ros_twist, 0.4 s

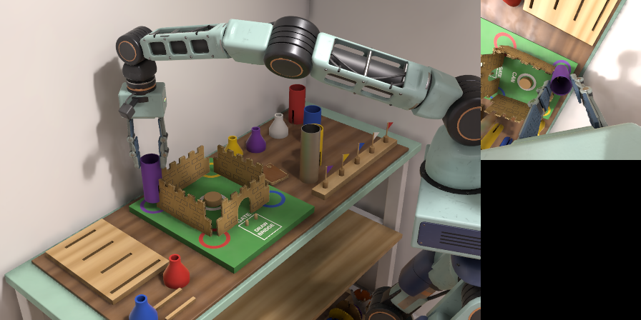R 707 22 162, 0 -1 -100, 96 27 -1, 46. Base. Camera 96 1203 986, 26 -80 -54, -95 -30 -2

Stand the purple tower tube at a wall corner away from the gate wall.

twist: {linear: {x: 0.000, y: 0.000, z: -0.023}, angular: {x: 0.00, y: 0.00, z: 0.00}}
gripper: {position: 0.043}
cmd_vel: {linear: {x: 0.000, y: 0.000}, angular: {z: 0.000}}
